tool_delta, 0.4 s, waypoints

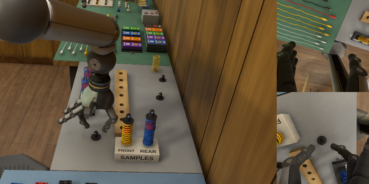R -84 583 672, -7 100 1, -99 -7 13, 39, tips 0 -29 145, 23 103 129, 0 27 146, -23 103 129. L -217 372 1264, 0 100 0, 27 0 -96, 126, tips 0 76 145, 23 -74 147, 0 -74 147, -23 -74 147. Base. Camera 1451, 5 55 83, 100 -8 0

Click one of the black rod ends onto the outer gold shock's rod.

R500498525500500500486t500507500i500500500m500492500r500499501 L500500500 B500500500
